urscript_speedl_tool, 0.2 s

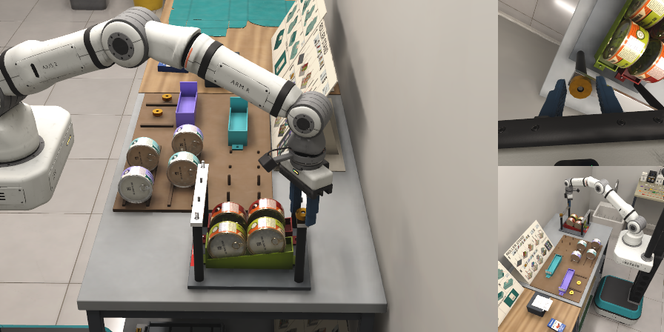R 115 856 1168, -1 100 0, -54 -1 84, 40. Base. Camera 1044, 0 54 84, 100 -1 0

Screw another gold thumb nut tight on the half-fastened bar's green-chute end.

speedl(in_tool([0.000, -0.002, -0.003, 0.01, 0.01, -1.99]), a=5)
rq_move(162)
set_base([0.000, 0.000, 0.00])
